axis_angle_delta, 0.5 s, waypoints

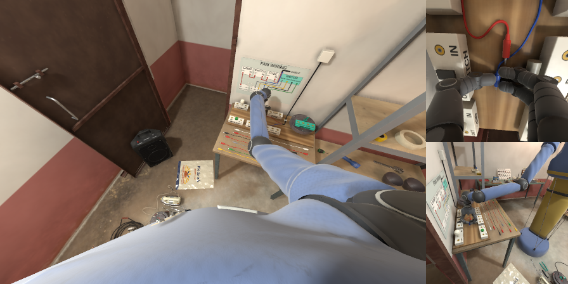R 943 -437 803, 8 3 -100, -89 45 -6, 4, tips 0 -13 158, 15 12 160, -15 14 160. Base. Camera 128 -11 1735, 53 -4 -85, -8 -100 0

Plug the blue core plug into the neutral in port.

position: 0.0 0.0 2.4; gripper: 0.0; thumb: 0.0 0.7 -0.4; index: 0.0 -0.5 -0.3; middle: 0.0 -0.6 -0.3
base: 0.0 0.0 0.0
